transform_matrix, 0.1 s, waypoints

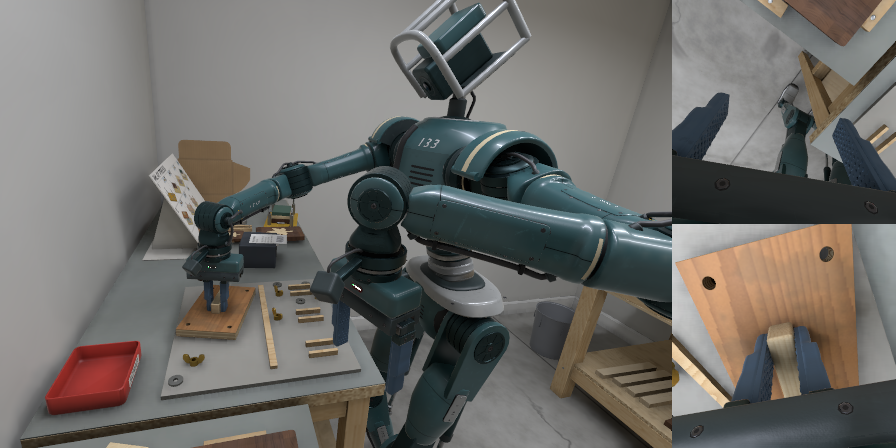R 549 -18 45, 0 0 -100, 96 -27 0, 20. L 355 385 196, -2 0 -100, 36 -93 -1, 92. Base. Camera 515 732 498, -28 -91 -32, -96 27 7
right matrix: 0.272 0.962 -0.001 0.549 0.962 -0.272 0.000 -0.018 0.000 -0.001 -1.000 0.045; gripper: 0.020
left matrix: 0.932 0.363 -0.021 0.355 0.363 -0.932 0.001 0.385 -0.020 -0.009 -1.000 0.196; gripper: 0.092
base: 0.000 0.000 0.000

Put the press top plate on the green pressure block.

right matrix: 0.282 0.960 0.006 0.549 0.960 -0.281 -0.007 -0.018 -0.005 0.008 -1.000 0.079; gripper: 0.010
left matrix: 0.931 0.364 -0.021 0.355 0.364 -0.932 -0.007 0.384 -0.022 -0.001 -1.000 0.197
